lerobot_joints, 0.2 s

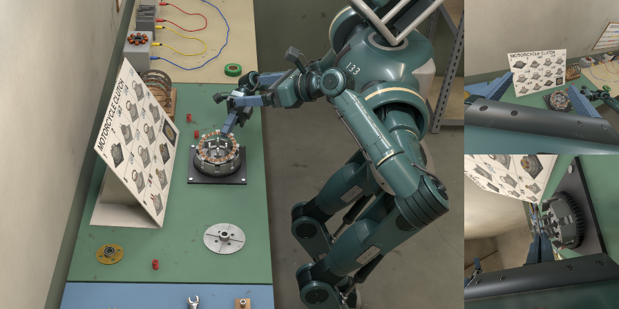R joints 10 33 -26 114 -97 44 43, 438 -47 87, 37 89 -26, -10 -24 -97, 3. L joints 16 95 28 140 -88 54 31, 383 224 415, 82 -42 -38, -49 -87 -8, 110. Torso joints 376. Base. Camera 465 1459 1236, -3 -77 -63, -100 1 3
{"right_j1.pos": 10.1, "right_j2.pos": 33.1, "right_j3.pos": -25.5, "right_j4.pos": 114.4, "right_j5.pos": -96.8, "right_j6.pos": 44.1, "right_j7.pos": 42.9, "right_grip.pos": 2, "left_j1.pos": 15.6, "left_j2.pos": 94.6, "left_j3.pos": 28.2, "left_j4.pos": 140.4, "left_j5.pos": -87.6, "left_j6.pos": 54.5, "left_j7.pos": 31.4, "left_grip.pos": 100, "t1.pos": 376.1, "forward.pos": 0.0, "left.pos": 0.0, "turn_left.pos": 0.0}

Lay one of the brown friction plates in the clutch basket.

{"right_j1.pos": 10.0, "right_j2.pos": 33.3, "right_j3.pos": -25.4, "right_j4.pos": 113.9, "right_j5.pos": -95.6, "right_j6.pos": 44.4, "right_j7.pos": 41.6, "right_grip.pos": 0, "left_j1.pos": 15.6, "left_j2.pos": 94.6, "left_j3.pos": 28.2, "left_j4.pos": 140.4, "left_j5.pos": -87.6, "left_j6.pos": 54.5, "left_j7.pos": 31.5, "left_grip.pos": 100, "t1.pos": 376.1, "forward.pos": -0.1, "left.pos": 0.0, "turn_left.pos": 0.0}
